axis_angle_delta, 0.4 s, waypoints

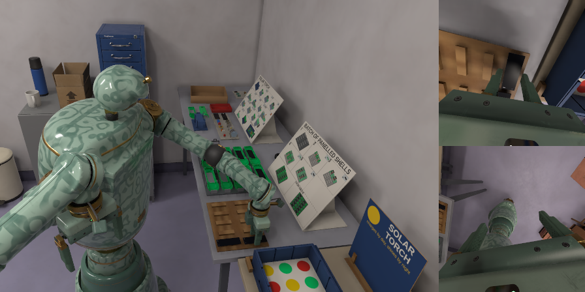R 238 -364 317, 1 1 -100, -43 -90 -1, 110. L 567 61 31, 0 0 -100, 44 -90 0, 40. Base. Camera 601 -789 895, -19 84 -51, 97 25 6

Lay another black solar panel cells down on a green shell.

right position: 0.0 0.0 0.0; rotation: -0.17 0.30 0.94 0.4
left position: 0.0 0.0 -0.9; rotation: -0.02 -1.00 -0.02 0.1
base: 0.0 0.0 0.0
